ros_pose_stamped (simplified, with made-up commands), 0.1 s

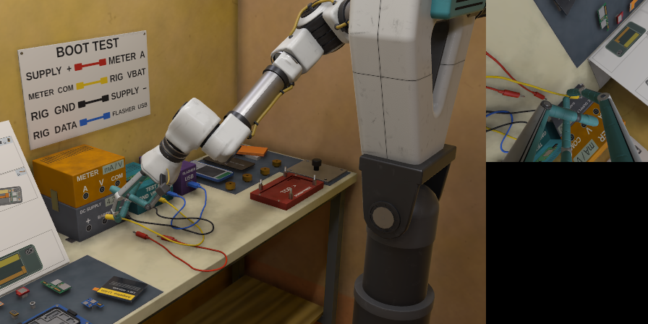R 624 13 75, 56 21 -80, 75 27 60, 34, tips 0 53 154, 8 1 200, -7 2 200. Base. Camera -296 766 646, 57 -74 -36, -79 -62 1
pose: {position: {x: 0.6239, y: 0.0128, z: 0.0747}, orientation: {x: 0.543, y: 0.777, z: 0.261, w: 0.179}}
gripper: {position: 0.0335}
thumb: {thumb_x: 0.0000, thumb_y: 0.0535, thumb_z: 0.1542}
index: {index_x: 0.0081, index_y: 0.0013, index_z: 0.1997}
middle: {middle_x: -0.0074, middle_y: 0.0022, middle_z: 0.1997}
base: {forward: 0.0000, left: 0.0000, turn_left: 0.000}

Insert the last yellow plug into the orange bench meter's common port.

pose: {position: {x: 0.6142, y: -0.0061, z: 0.1026}, orientation: {x: 0.605, y: 0.730, z: 0.244, w: 0.203}}
gripper: {position: 0.0426}
thumb: {thumb_x: 0.0000, thumb_y: 0.0529, thumb_z: 0.1537}
index: {index_x: -0.0143, index_y: -0.0026, index_z: 0.1906}
middle: {middle_x: 0.0151, middle_y: -0.0005, middle_z: 0.1908}
